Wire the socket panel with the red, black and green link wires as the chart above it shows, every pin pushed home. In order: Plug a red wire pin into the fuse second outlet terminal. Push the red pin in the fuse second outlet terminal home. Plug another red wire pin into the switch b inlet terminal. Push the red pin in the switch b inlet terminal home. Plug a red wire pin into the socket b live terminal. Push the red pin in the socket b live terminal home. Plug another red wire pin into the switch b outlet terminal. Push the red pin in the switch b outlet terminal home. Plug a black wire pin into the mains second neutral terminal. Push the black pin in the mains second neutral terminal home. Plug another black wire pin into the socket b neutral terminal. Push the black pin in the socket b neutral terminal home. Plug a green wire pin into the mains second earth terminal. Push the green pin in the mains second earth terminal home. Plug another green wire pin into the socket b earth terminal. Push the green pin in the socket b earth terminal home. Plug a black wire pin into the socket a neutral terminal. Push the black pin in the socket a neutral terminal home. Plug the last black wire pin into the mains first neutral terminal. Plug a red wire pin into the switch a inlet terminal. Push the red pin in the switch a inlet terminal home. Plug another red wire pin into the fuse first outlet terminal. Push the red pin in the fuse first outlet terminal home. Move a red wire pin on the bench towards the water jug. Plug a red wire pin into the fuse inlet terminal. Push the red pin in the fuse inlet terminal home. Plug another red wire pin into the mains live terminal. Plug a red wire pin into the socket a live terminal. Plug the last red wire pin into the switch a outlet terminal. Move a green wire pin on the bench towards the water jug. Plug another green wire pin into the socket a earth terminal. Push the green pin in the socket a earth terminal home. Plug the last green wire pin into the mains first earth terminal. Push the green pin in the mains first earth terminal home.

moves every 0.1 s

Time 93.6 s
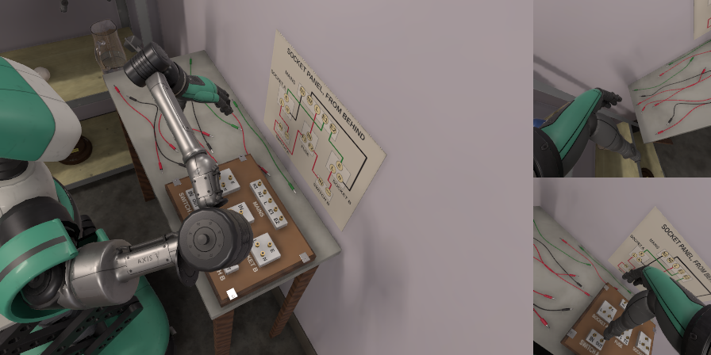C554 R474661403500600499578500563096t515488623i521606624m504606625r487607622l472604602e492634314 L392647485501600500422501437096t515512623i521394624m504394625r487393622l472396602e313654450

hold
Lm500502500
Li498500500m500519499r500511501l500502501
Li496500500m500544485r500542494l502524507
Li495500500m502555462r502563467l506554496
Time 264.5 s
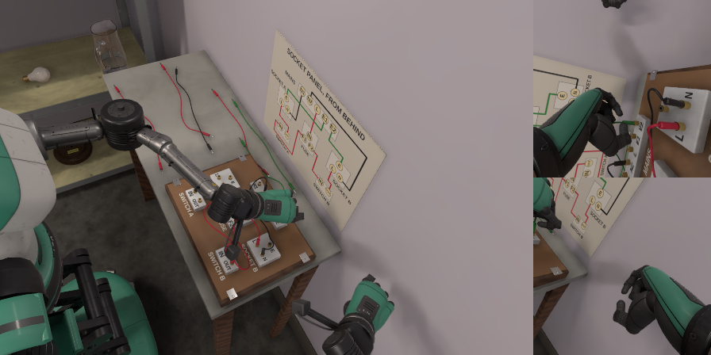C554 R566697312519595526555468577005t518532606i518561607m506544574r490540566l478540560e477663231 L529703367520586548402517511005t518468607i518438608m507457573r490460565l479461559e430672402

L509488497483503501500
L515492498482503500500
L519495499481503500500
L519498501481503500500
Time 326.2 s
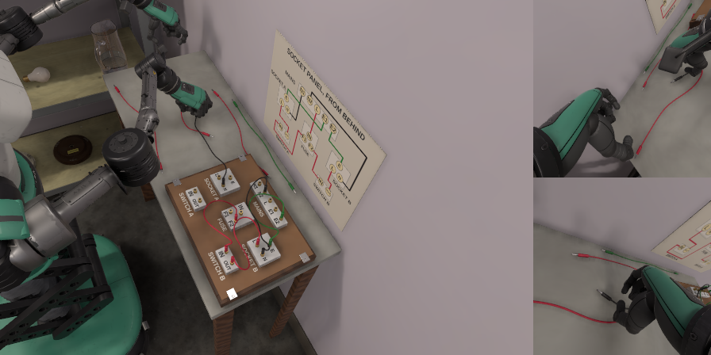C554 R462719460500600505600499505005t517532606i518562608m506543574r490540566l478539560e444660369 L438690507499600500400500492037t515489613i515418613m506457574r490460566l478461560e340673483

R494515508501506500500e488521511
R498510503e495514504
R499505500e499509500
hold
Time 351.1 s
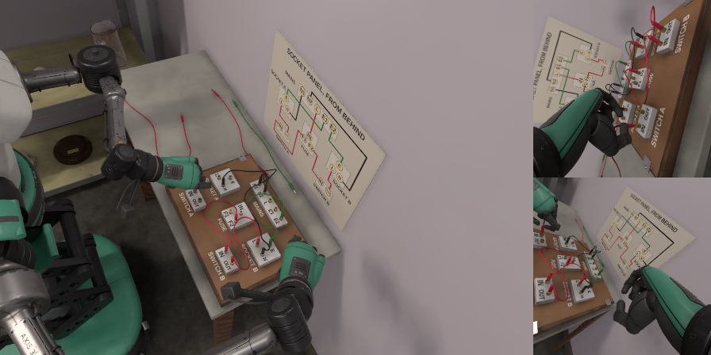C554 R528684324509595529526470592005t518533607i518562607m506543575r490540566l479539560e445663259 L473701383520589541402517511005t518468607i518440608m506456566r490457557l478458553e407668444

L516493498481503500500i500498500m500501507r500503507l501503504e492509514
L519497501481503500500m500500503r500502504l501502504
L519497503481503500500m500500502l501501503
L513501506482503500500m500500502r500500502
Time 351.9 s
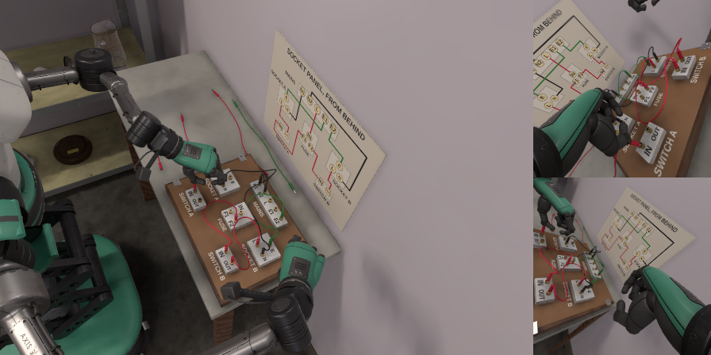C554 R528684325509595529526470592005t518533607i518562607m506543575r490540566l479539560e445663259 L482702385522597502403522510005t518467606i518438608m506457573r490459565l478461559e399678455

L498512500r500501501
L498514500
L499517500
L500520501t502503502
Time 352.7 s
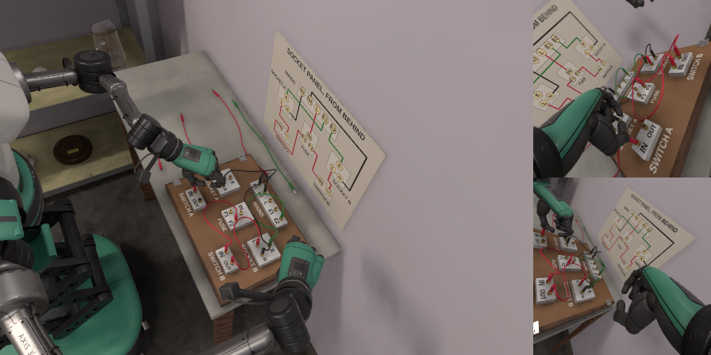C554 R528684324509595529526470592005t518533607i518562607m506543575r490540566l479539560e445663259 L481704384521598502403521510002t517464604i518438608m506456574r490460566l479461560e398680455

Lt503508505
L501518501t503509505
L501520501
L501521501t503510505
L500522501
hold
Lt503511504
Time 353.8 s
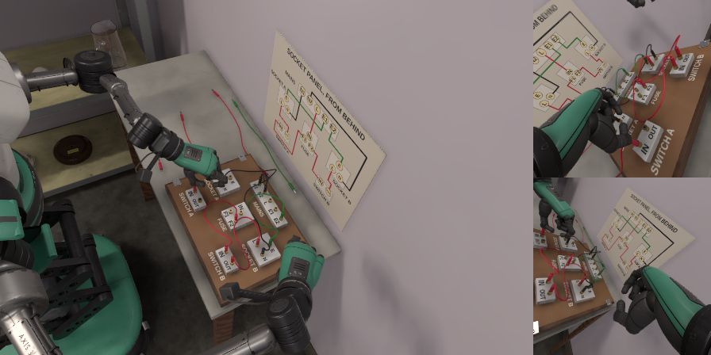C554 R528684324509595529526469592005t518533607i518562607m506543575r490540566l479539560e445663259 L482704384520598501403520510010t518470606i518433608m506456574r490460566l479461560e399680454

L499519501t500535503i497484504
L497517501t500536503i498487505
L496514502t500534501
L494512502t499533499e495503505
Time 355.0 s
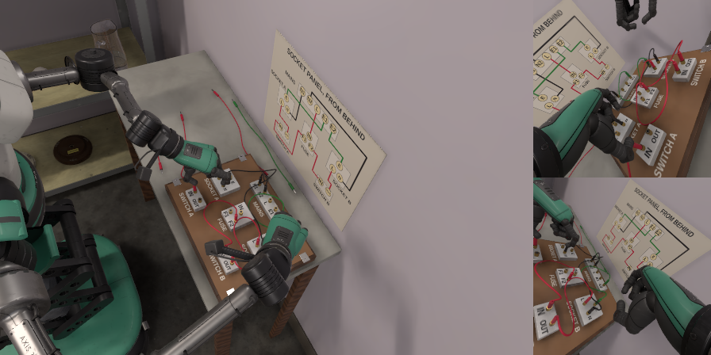C554 R521685339508596525534474590005t518533607i518562607m506543575r490540566l479539560e444663258 L482701384522598502403522509040t516492613i515418613m506456574r490460566l479461560e399678454

R473501553497508502500e507494506 L493483507500500500500t498507498
R473501553497508502500e511491510 L493477512500499501500e497492504
R474502553497508502500e515490515 L492476521500499502500t500492501e493489513
R475505552497508503500 L489481531500499503500t501490501e487490521
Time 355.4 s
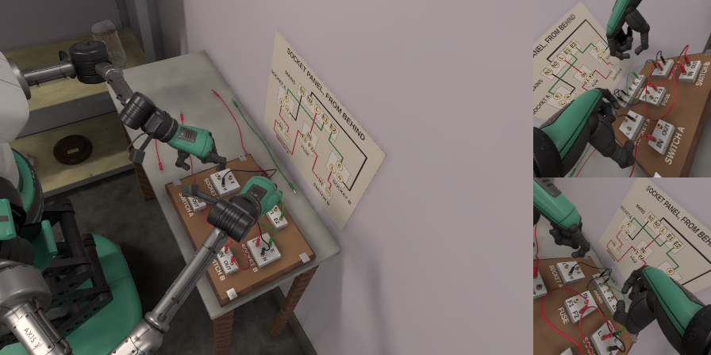C554 R508686363508598519546480586005t518533607i518562607m506543575r490540566l479539560e448660263 L478691391520598502402520508043t515495612i515418613m506456574r490460566l479461560e397674457

R476503552497508503500 L487484543500498503500
R475501553497508503500 L483491549500498503500
R474501553497508503500 L481497552500498503500
R474503552497509503500e523482540 L480500553499498503500t500499500
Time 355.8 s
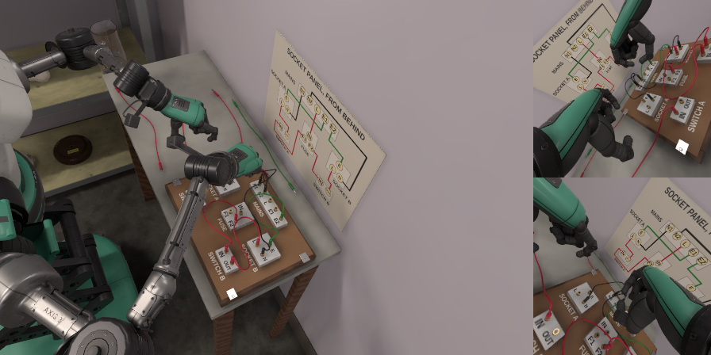C554 R497687384506599513557486581005t518533607i518562607m506543575r490540566l479539560e457655275 L470688411517599502402517505037t515489612i515418613m506456574r490460566l479461560e385673469

R474503552497509502500e520481544 L481501554499497504500
R475502552497508502500e518481547 L481501554500497504500
R475503552497508503500 L481501554500498504500
R475503552497508503500 L481501554500498503500
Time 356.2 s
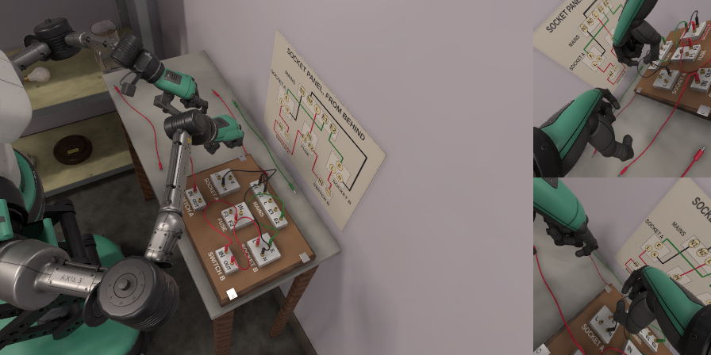C554 R486688405504600507567492574005t518533607i518562607m506543575r490540566l479539560e464647295 L461688433512599502401512502036t515488612i515418613m506456574r490460566l479461560e368674478

R474503552497508502500 L481501554500498503500
R475503551497508502500e502486560 L481501554500498504500e462495511
R477503547497508502500e497488557 L482501554499498504500
R480502541498507502500e494491549 L481500554499497503500
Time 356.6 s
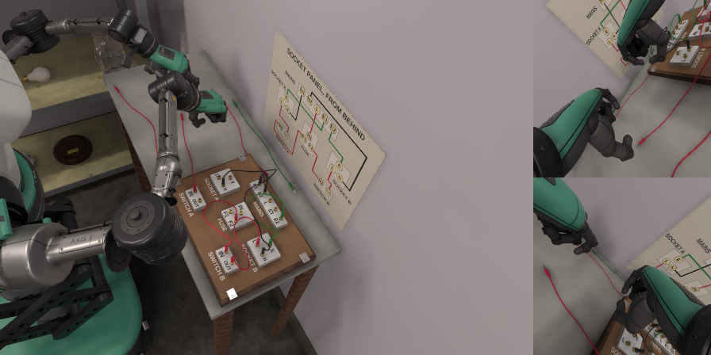C554 R476689426501600502575498566005t518533607i518562607m506543575r490540566l479539560e465642320 L453689456508600501400508499036t515488612i515418613m506456574r490460566l479461560e352673482

R485502530498505501500 L481501554500497503500
R490500519499503501500 L482499554500498503500
R495501509 L481501553500498504500
L481501552500498503500
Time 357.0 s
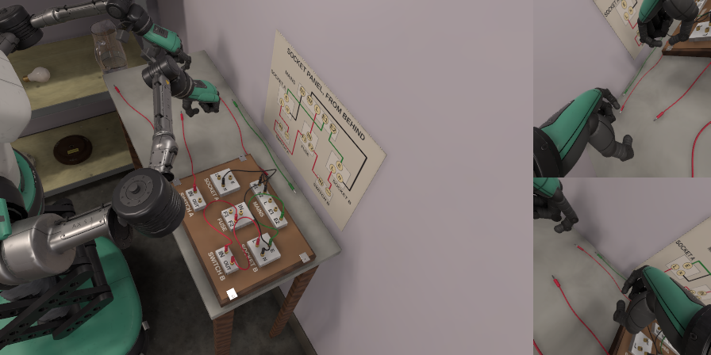C554 R472690433500600500577500563005t518533607i518562607m506543575r490540566l479539560e463641331 L444689478503600500400503495036t515488612i515418613m506456574r490460566l479461560e341672483

R500500500 L483500549500498503500
L485500543500498503500
L489500532
L493501521500499501500
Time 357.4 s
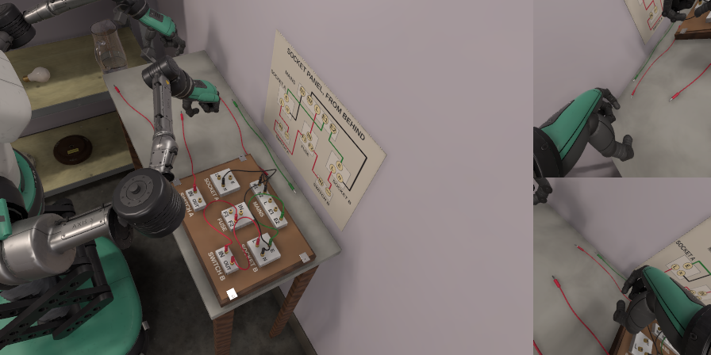C554 R472690433500600500577500563005t518533607i518562607m506543575r490540566l479539560e463641331 L437689494500600500400500493036t515488612i515418613m506456574r490460566l479461560e336671483

L496500510
hold
hold
hold
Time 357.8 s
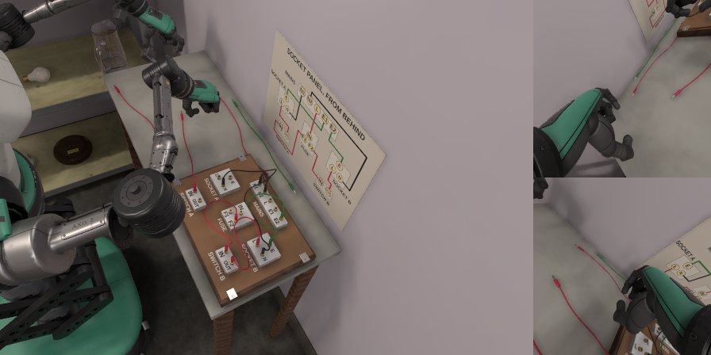C554 R472690433500600500577500563005t518533607i518562607m506543575r490540566l479539560e463641331 L437689496500600500400500493036t515488612i515418613m506456574r490460566l479461560e335671483

R497504503500502500500 L493500509
R493509508500504500500 L485501518
R488517514501507500500 L480501524
R483523520502510500500 L481501522
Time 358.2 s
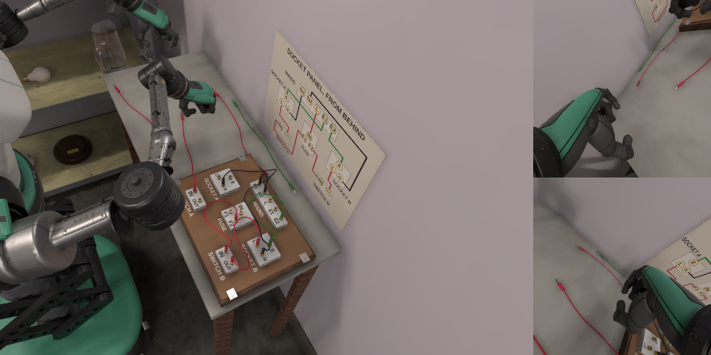C554 R468695437500600501582499557005t518533607i518562607m506543575r490540566l479539560e462642335 L430689503500600500400500493036t515488612i515418613m506456574r490460566l479461560e331670483

R479530525502513501500 L488501514
R477534529502515501500e485510542
R475536530502516501500
R475535529502516500500e480522544
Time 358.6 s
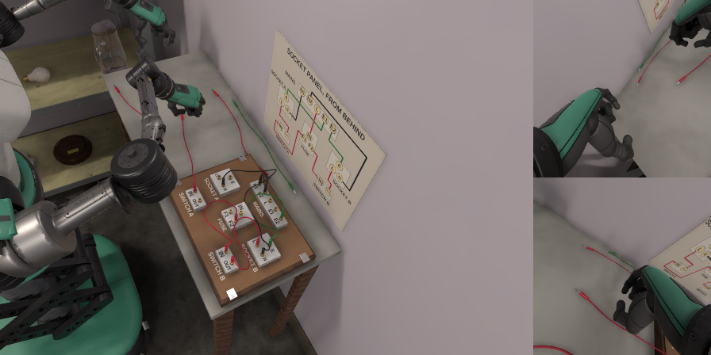C554 R458709449499600504592499538005t518533607i518562607m506543575r490540566l479539560e456647352 L429690505500600500400500493036t515488612i515418613m506456574r490460566l479461560e329669482

R478533526502514500500e483534537 Le499498500
R482529522502511500500e485538530
R487522515501508500500e488532520
R491518509501505500500e492526512
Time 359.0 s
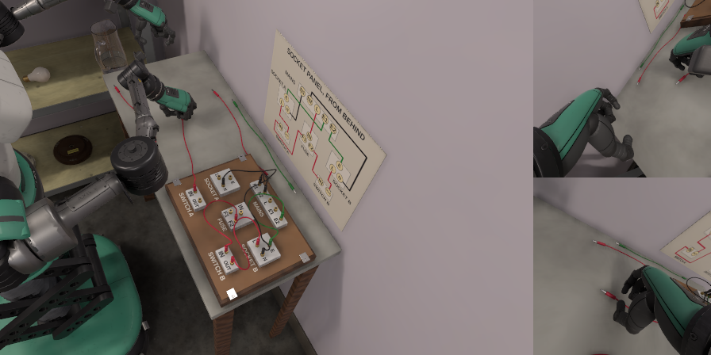C554 R451720457500600505597499524005t518533607i518562607m506543575r490540566l479539560e449661364 L429690505500600500400500493036t515488612i515418613m506456574r490460566l479461560e329669482

R497511504e496517506
R499505501e499511501
R500502499
hold
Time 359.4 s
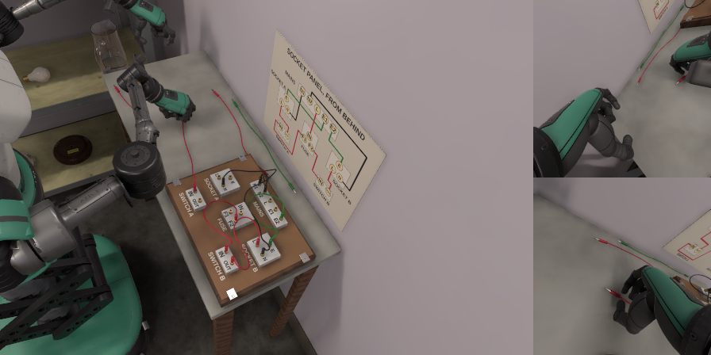C554 R450722457500600506597499523005t518533607i518562607m506543575r490540566l479539560e448666366 L429690505500600500400500493036t515488612i515418613m506456574r490460566l479461560e329669482

hold
hold
hold
R501501501500501500500
R503504502e498508502
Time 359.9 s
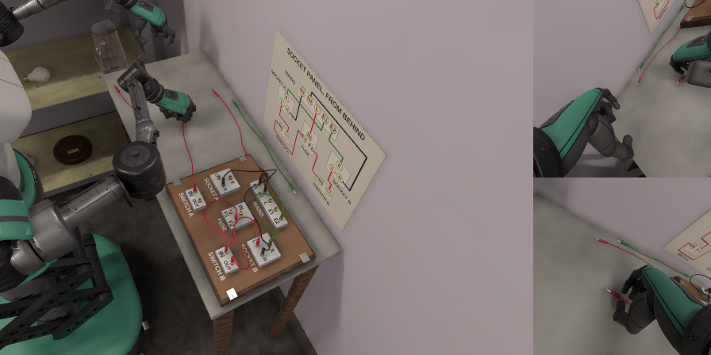C554 R451723457500600506597499523005t518533607i518562607m506543575r490540566l479539560e448666366 L429690505500600500400500493036t515488612i515418613m506456574r490460566l479461560e329669482

R505507503500502500500e498512502
R505508502e498512502
R504508501e498511501
R503506501e499510500
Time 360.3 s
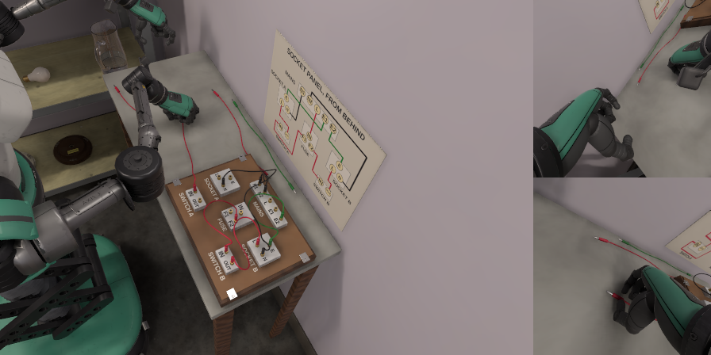C554 R453726458500600506598499521005t518533607i518562607m506543575r490540566l479539560e447671366 L429689505500600500400500493036t515488612i515418613m506456574r490460566l479461560e329669482

R501505500e499509500
R501504500e500508500
Re500504499
Rt500499500
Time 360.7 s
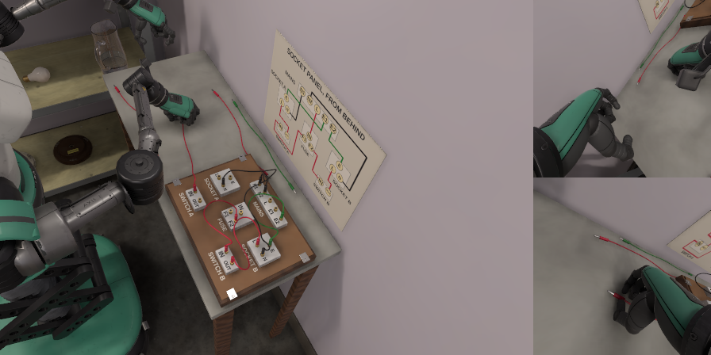C554 R453727459500600506598499521004t518533606i518562607m506543575r490540566l479539560e447674366 L428690505500600500400500493036t515488612i515418613m506456574r490460566l479461560e329669482

hold
hold
Rt500502501i500498501
Rt500504501i500496501
hold
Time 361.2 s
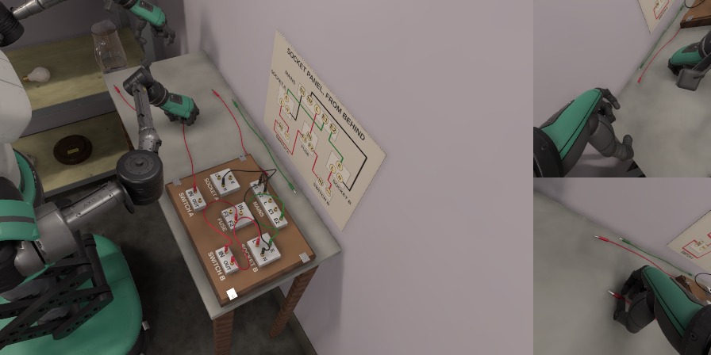C554 R453727459500600506598499521003t518534606i518560608m506543575r490540566l479539560e447674366 L428690505500600500400500493036t515488612i515418613m506456574r490460566l479461560e329669482

Rt500503500i501495500
Ri501495500
Ri501495500
Rt500498500i499500500
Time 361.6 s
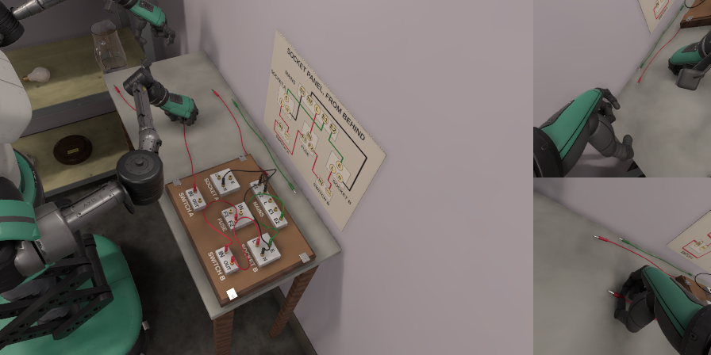C554 R453727459500600506598499521000t518536606i519555608m506543575r490540566l479539560e447674366 L429690505500600500400500493036t515488612i515418613m506456574r490460566l479461560e329669482

R499501500500500501500t500500499i500499499m500500498r500500498l500501499
Rt500502498i500498498m500500497r500500497l501500498
Rt500503499i500497499m500500497r500500497l501500497
Rm500500497r500500497l501500497
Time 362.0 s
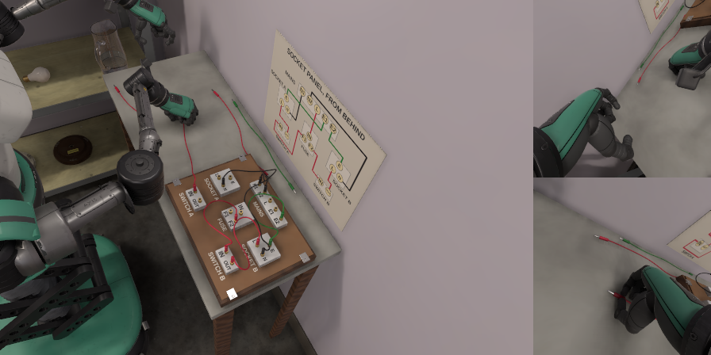C554 R453727459499600506598499521000t518536605i519555607m506544572r490540564l479539557e447674366 L429690505500600500400500493036t515488612i515418613m506456574r490460566l479461560e329669482

Rm500500497r500500497
Ri500497499m500500497l500501498
Rt501503499m500500497r500501498
Rl500501499
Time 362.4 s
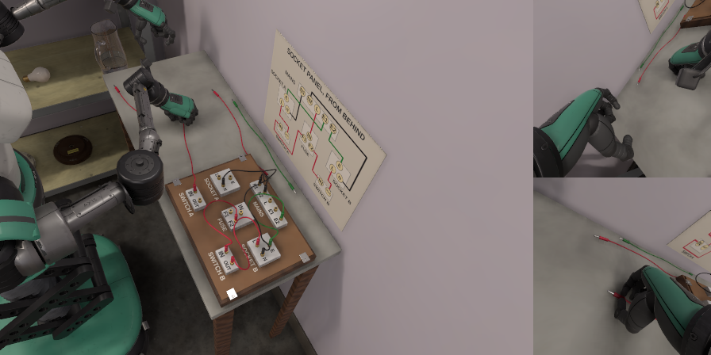C554 R453727459499600506598499521000t518537606i519554607m506544568r490540561l479540555e447674366 L429690505500600500400500493036t515488612i515418613m506456574r490460566l479461560e329669482

hold
hold
R500498500 L504500495500502500500t501495495i501506495
R500494499 L510501490500504500500t502489495i502511495
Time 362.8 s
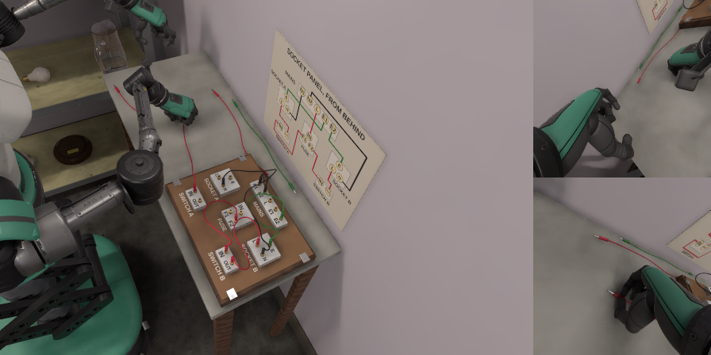C554 R453727459499600506598499521000t518537606i519554607m507544567r490541560l479540555e447674366 L429690505500600500400500494034t515487611i515419612m506456574r490460566l479461560e330669483

R502488495498500499500 L518502482500508500500t502489496i502511496
R505482489497500499500t500504498i501496498m500500499r500501499l500500499 L524503475500512500500t501490498i501509499
R510478479494499498500t500505498i501495498m500501498r500501498l500501498 L530503468500515500500t501491499i501511500
R514475471491498498500r500501498 L534504463500516500500i500505500
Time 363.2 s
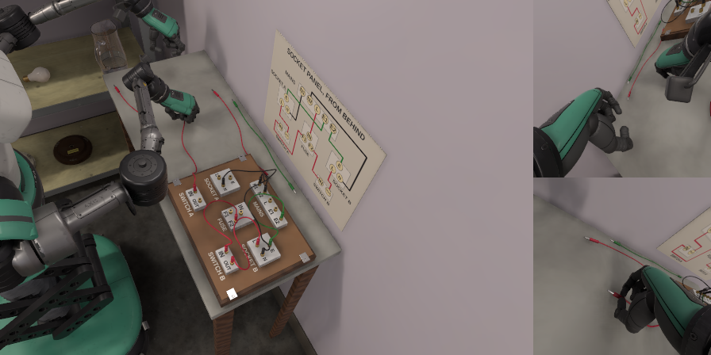C554 R455721454501600502598499522000t518537606i519554608m507544566r490542559l479541554e450671364 L439691495500600500400500510014t517474607i517433608m506456574r490460566l479461560e339672483

R517473464489498497500t500506498i501494497m500501498r500501498l500501498 L537504461501517500500i500505500e538505497
R518473459488498497500m500500498r499501498 L537505461501518500500t500499500i500501499e540502495
R519473456487497496500m500500498 L536504462500518500500t499503499i501505498m500500499r500500499l500500499
R519473456486497496500r500501498l500500499e515480475 L536505462499518500500t500502500i500502500m500501500r500499500l501500500
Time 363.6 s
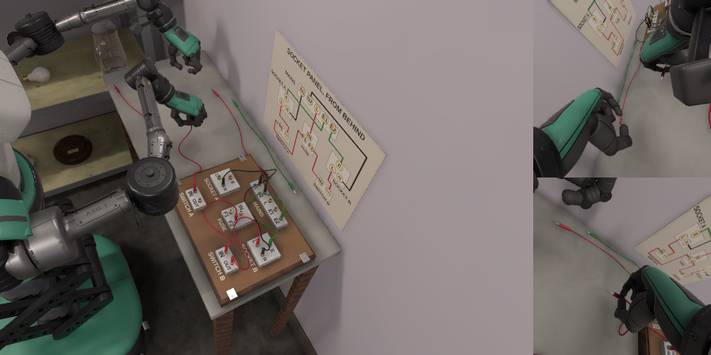C554 R464708435508598484596497526000t518537606i519554608m507545564r490543557l478542552e457664354 L457693478499600500407499538009t517472606i518439607m506456574r490460565l478461559e356673482

R520473457486497496500e512472475 L537504462500518499500t500498500i500500501r500500501
R520474457486498497500e509467474 L536505462500518499500t501495499i501502499m500500499r500500499l500500499
R519474457486498497500e505462473 L536503461500517499500t500499500i500499500m500499500r500500501l500500501
R519476456487497496500e501458472 L536504461500517500500t500499499i500502499r499500500l500500501
